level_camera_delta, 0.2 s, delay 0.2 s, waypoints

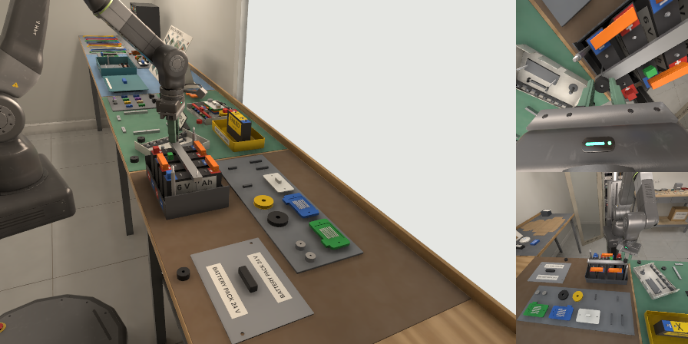R -221 455 1025, 0 100 0, -5 0 -100, 27. Base. Camera 1433, 4 48 88, 100 -8 0

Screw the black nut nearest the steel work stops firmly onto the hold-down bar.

R500502500500612500474 B500500500
